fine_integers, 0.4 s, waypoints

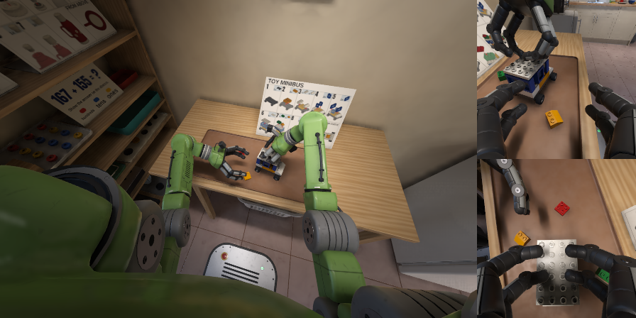R 547 11 120, 9 47 -88, 98 -20 0, 26, tips 19 -23 131, 18 18 131, -18 18 131, -18 -18 131. L 460 97 115, 13 -90 -41, -99 -14 0, 87, tips 18 52 147, 18 -52 147, -18 -52 147, -18 52 147. Base. Head 15 56. Camera 102 19 697, 54 15 -83, 26 -96 0
54743,1100,11987,-21520,-17492,-5455,2591,1857,-2342,13065,1842,1848,13072,-1842,1823,13068,-1842,-1843,13081,46027,9721,11484,16371,-14191,10636,8736,1842,5178,14672,1842,-5157,14682,-1842,-5160,14651,-1842,5194,14678,0,0,0,2661,9698

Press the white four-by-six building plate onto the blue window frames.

54827,1266,11912,-21486,-17438,-5534,1624,1853,-1554,13058,1842,1596,13062,-1842,1601,13057,-1842,-1588,13071,46027,9808,11413,16390,-14283,10545,8741,1842,5219,14667,1842,-5193,14680,-1842,-5196,14648,-1842,5194,14669,-79,1,-1,2671,9701
